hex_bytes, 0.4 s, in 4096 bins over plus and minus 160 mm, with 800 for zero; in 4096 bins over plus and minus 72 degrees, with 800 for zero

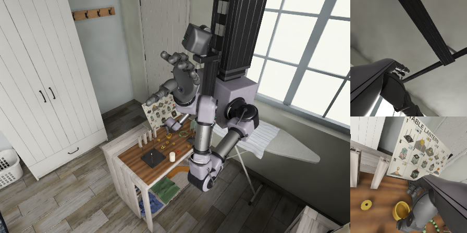R -73 1222 1369, 0 100 0, -21 0 98, 69, tips 15 5 124, 24 89 126, 5 89 125, -11 40 66, -27 38 59. L -35 196 384, -56 -25 -79, -40 92 -1, 96, tips 15 12 123, 26 -105 124, 5 -106 125, -16 -106 122, -40 -102 103. Base. Camera 1322, 0 61 79, 100 0 0

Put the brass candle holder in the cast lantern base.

76E8A4978804804873499800800800800800800800800800800800800800800800800800800800800800000800800800800800800800800800800800800800800800800800800
